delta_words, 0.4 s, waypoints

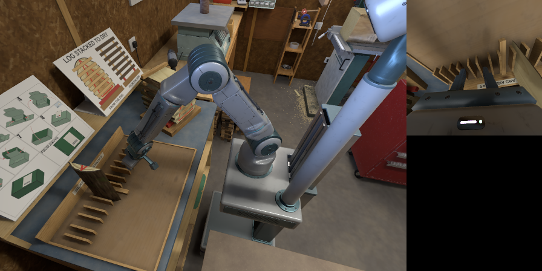R -292 721 495, -37 90 21, -48 1 -88, 40. Base. Camera 844, 1 73 68, 100 -2 0

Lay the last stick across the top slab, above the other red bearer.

R left 14 down 61 near 87 ccw 15 tipleft 2 B500500500
